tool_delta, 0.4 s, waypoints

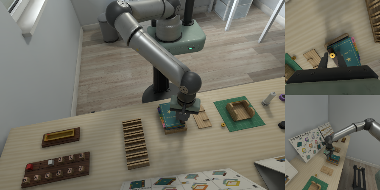R 124 644 374, 0 100 0, -97 0 22, 29. Base. Camera 717, -6 78 62, 100 8 0

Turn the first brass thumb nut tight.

R501500501500500444500
